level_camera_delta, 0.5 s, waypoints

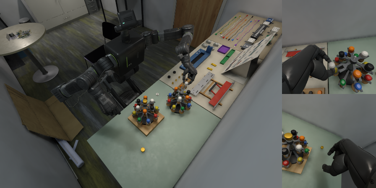R -172 635 379, 16 98 13, 60 1 -80, 19, tips 16 23 124, 15 71 125, 7 43 74, -10 40 66, -21 39 59. L 277 723 634, -24 89 -40, -87 -2 49, 9, tips 15 -29 124, 16 -62 125, 6 -45 63, -10 -42 56, -22 -41 51. Base. Camera 913, -5 80 60, 100 6 0

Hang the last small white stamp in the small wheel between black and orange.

R500500499t500500500i500500500m500500500r500500500l500500500 L484502498501501500491t501489497i501510497m500500500r500500500l500500500 B500500500
